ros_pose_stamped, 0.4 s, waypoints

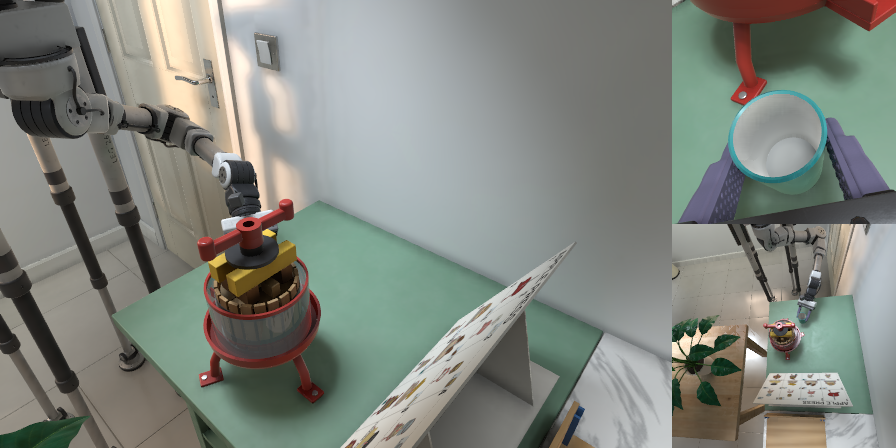R 638 66 57, 58 -53 -62, -68 -73 -1, 56. Base. Camera 1121 -492 646, -40 73 -55, 89 46 -2
pose: {position: {x: 0.6377, y: 0.0655, z: 0.0571}, orientation: {x: 0.835, y: -0.333, z: 0.408, w: 0.157}}
gripper: {position: 0.0556}
base: {forward: 0.0000, left: 0.0000, turn_left: 0.000}

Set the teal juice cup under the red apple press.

pose: {position: {x: 0.6107, y: 0.0203, z: 0.0535}, orientation: {x: 0.831, y: -0.343, z: 0.405, w: 0.165}}
gripper: {position: 0.0498}
